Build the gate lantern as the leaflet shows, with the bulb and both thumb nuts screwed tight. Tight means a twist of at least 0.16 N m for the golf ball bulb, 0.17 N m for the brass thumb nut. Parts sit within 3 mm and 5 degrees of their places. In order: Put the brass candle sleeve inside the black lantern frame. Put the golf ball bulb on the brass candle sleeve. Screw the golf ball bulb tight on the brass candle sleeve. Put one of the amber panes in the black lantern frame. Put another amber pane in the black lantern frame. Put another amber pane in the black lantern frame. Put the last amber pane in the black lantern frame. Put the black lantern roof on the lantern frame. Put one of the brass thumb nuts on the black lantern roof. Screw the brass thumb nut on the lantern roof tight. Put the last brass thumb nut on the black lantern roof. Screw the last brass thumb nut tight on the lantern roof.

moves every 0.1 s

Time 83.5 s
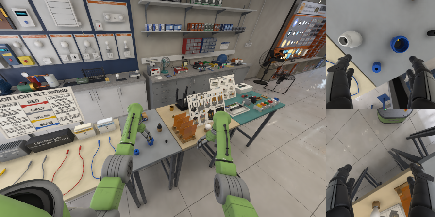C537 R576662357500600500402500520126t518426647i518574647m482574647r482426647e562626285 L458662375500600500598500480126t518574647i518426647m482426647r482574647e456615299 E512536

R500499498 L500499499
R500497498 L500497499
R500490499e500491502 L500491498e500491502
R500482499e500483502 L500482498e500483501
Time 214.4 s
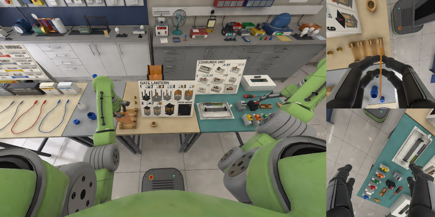C557 R646623330500600500444499583126t518426647i518574647m482574647r482426647e590583281 L431653336500600500487500401000t518506647i518493647m482494647r482507646e445611263 E498556

B527503499
B536503499
B543504499
B549505499
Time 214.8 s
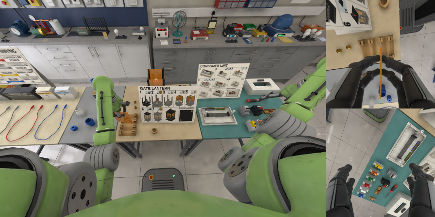C557 R646623330500600500444500583126t518426647i518574647m482574647r482426647e591582279 L431653336500600500487500401000t518506647i518493647m482494647r482507646e446611261 E498556

B553506499
B555506499
B555505499
Lm500523487r500480489 B553505499
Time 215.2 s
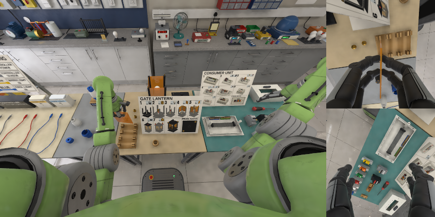C557 R646623329500600500444500583126t518426647i518574647m482574647r482426647e591582280 L432653336500600500487500401000t518506647i518493647m482494647r482507646e446611262 E498556

B550505499
B545505498
B539504499
B531503499
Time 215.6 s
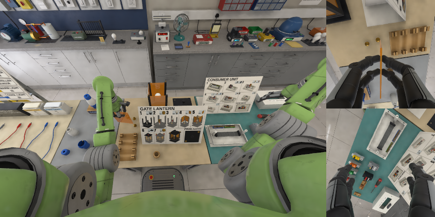C557 R646623328500600500444500583126t518426647i518574647m482574647r482426647e591582277 L432653335500600500487500401000t518506647i518493647m482494646r482507646e446611259 E498556

B522502500
B512501500
hold
hold
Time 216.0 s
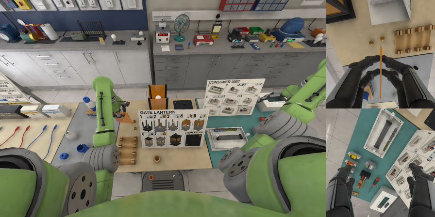C557 R646623328500600500444500583126t518426647i518574647m482574647r482426647e591582278 L432653334500600500487500401000t518506647i518493647m482494646r482507646e446611260 E498556

hold
hold
hold
hold
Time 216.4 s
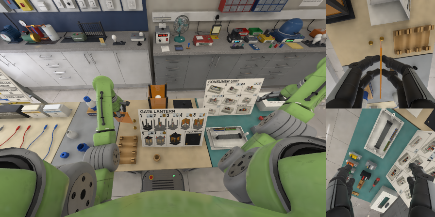C557 R646623330500600500444500583126t518426647i518574647m482574647r482426647e590582281 L432653336500600500487500401000t518506647i518493647m482494646r482507646e445611263 E498556

Lt500482490
hold
hold
L505490510500504500500e500497514
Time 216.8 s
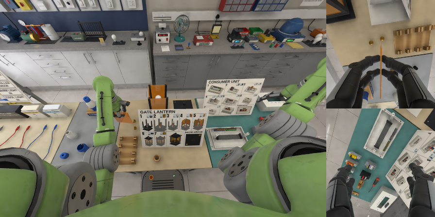C557 R646623329500600500444500583126t518426647i518574647m482574647r482426647e590582280 L432653336500600500486500401000t518506646i518493647m482494646r482507646e445611262 E498556

L511480525500508500500e500491530
L516470537500512500500
L518464540500515500500
L519459538501518500500
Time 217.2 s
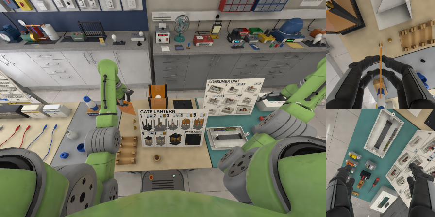C557 R646623329500600500444500583126t518426647i518574647m482574647r482426647e591582280 L438642349500600499471499404000t518506646i518493647m482494646r482507646e446603277 E498556

L520457534501521500500
R499498497 L522456531501523500500
L524457531501524500500
L528459531501524500500r500481490
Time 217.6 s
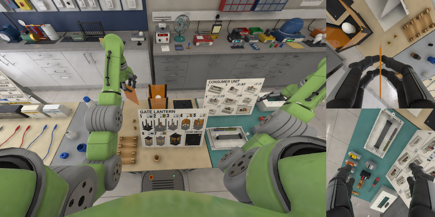C557 R646623329500600500444500583126t518426647i518574647m482574647r482426647e590582280 L448623365499600499439499421000t518506646i518493647m482494646r482507646e449588291 E498556

L532463532501525499500
L537467532501525500500
L541472529502525500500
L547477524502525499500
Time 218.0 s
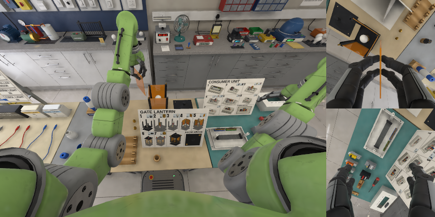C557 R646623329500600500444500583126t518426647i518574647m482574647r482426647e590582279 L464611378499600499415499447000t518506646i518493647m482494646r482507646e456575304 E498556

L551482518501524499500
L554487511501522500500
L556492504502521500500
L557497495502519499500
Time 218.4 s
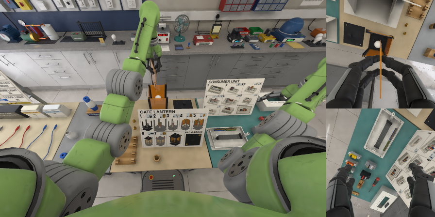C557 R646623329500600500444500583126t518426647i518574647m482574647r482426647e590582279 L487606383499600499403499477000t518506646i518493647m482494646r482507646e467568312 E498556

L554502488501517499500e528500497
L543506485501512499500e523503494
L530507485501508499500
L515505489
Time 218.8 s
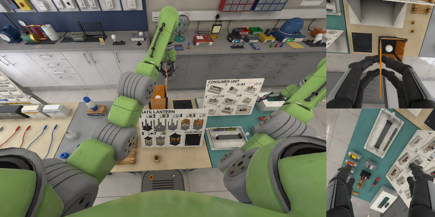C557 R646623329500600500444500583126t518426647i518574647m482574647r482426647e589582280 L504609378499600500400499493000t518506646i518493647m482494646r482507646e477570310 E498556

hold
L499499498500501500500
hold
L499499498500500500500
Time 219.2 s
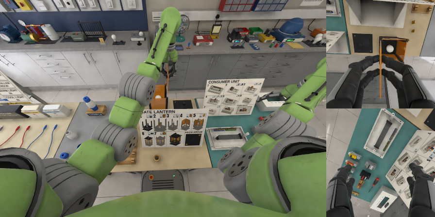C557 R646623329500600500444500583126t518426647i518574647m482574647r482426647e590582279 L505609378499600500400499494000t518506646i518493647m482494646r482507646e478570309 E498556

hold
hold
hold
hold
hold
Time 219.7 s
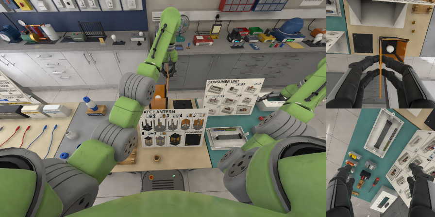C557 R646623329500600500444500583126t518426647i518574647m482574647r482426647e590582280 L505609378499600500400499493000t518506646i518493647m482494646r482507646e478570309 E498556

L497498498
L497496497
hold
hold
